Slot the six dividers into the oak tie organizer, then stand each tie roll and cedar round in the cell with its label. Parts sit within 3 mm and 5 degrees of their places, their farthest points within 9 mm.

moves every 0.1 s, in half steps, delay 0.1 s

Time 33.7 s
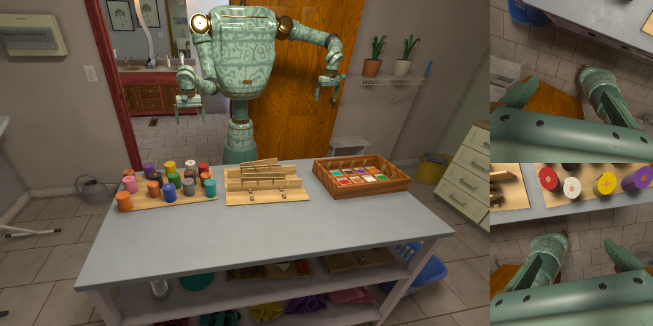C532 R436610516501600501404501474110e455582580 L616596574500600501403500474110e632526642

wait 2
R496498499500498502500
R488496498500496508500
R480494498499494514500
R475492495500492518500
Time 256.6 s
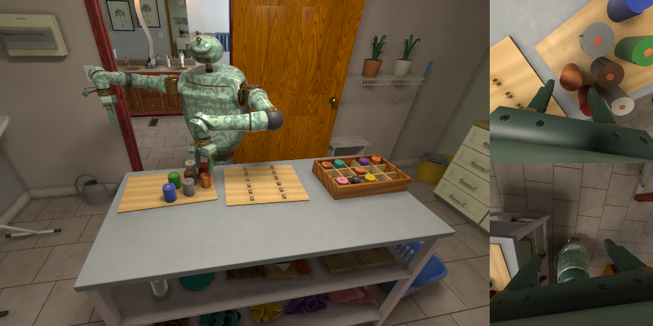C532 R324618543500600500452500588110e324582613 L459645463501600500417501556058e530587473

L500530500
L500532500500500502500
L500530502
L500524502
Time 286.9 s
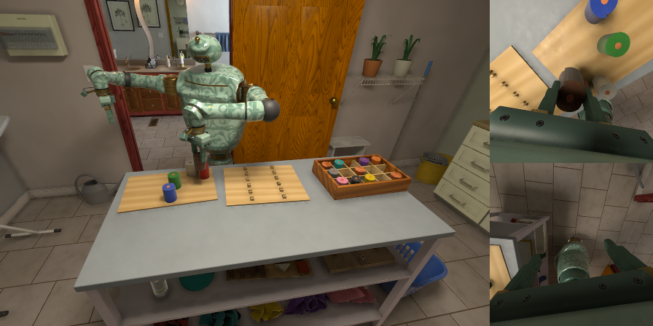C532 R323618542500600500451500587110e322582613 L459632464499600500426499568039e533578475

L607500482502528498500
L605502485502528498500
L603502485500528498500
L603500483500526498500
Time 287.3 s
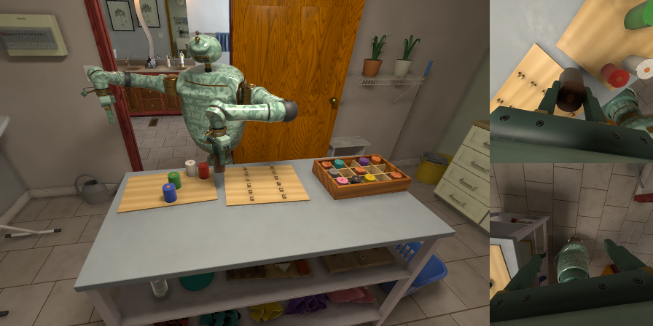C532 R323618543500600500451500587110e322582613 L481632460500600500442500582039e552581483

L589500486500520498500
L579500488500516498500
L561500490500510500500
L545500492500506500500
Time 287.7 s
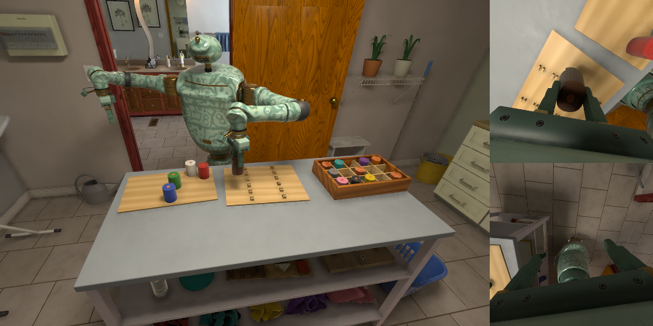C532 R323618543500600500451500587110e322582613 L499632457500600500455500589039e564582492

L524500497
hold
L500498500
hold
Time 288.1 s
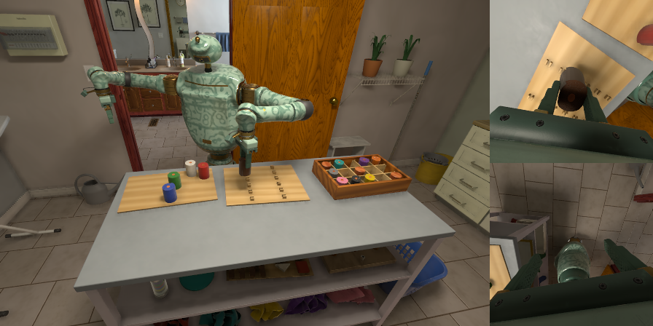C532 R323618543500600500451500587110e322582613 L504632456500600500456500590039e565582494

hold
B499504504
B498512512
B497521521
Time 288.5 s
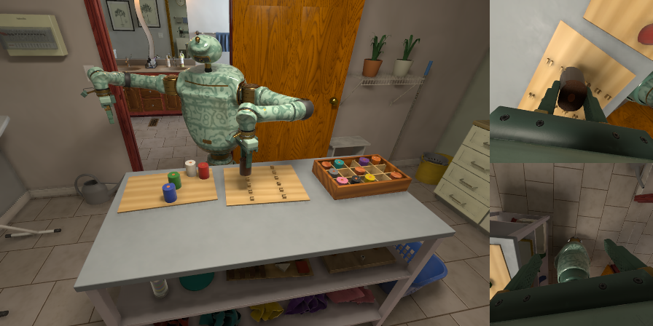C532 R325618540501600500450500587110e324582610 L507632457501600500455500589039e569582495

B495529530
B494536537
B492543544
B491548549
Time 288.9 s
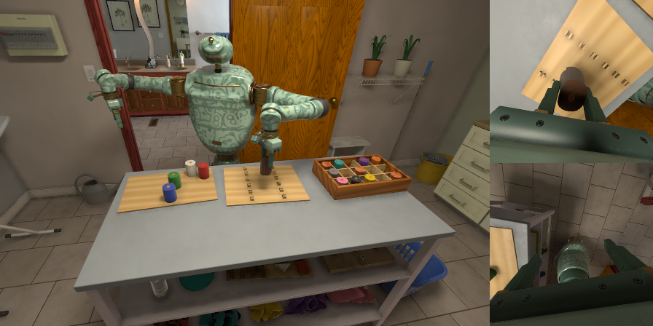C532 R346618523501600500441500581110e337582593 L536632459500600500445500584039e593582504

B490551552
B490554556
B490554556
B489555557
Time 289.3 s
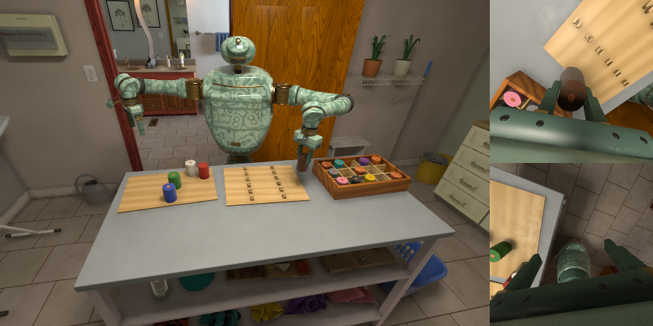C532 R381618502500600500429500570110e361582570 L579632470500600500433500574039e628582523

B489553555
B490550552
B492546547
B493540541
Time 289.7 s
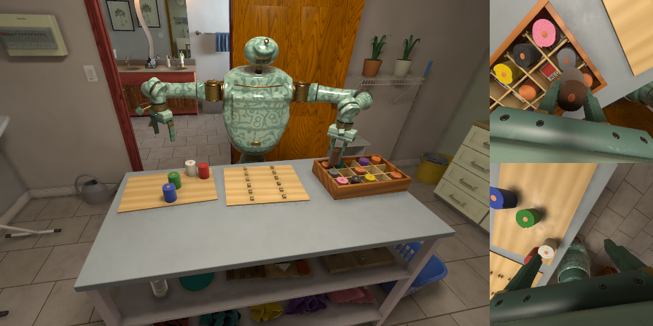C532 R418618488500600500419500559110e387582551 L618632487500600500422500563039e658582547

B494533535
B496526527
B497518518
B498509509
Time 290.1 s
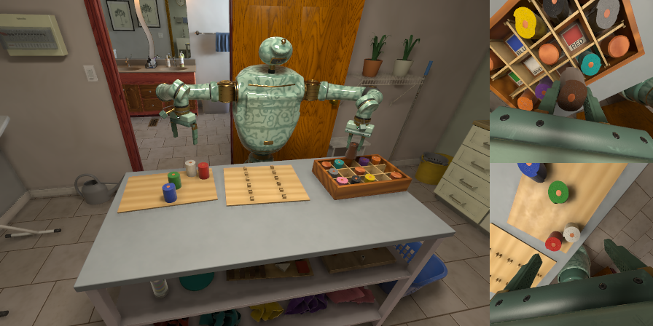C532 R439618483500600500414500552110e402582543 L638632498500600500417500556039e673582561

hold
hold
hold
hold
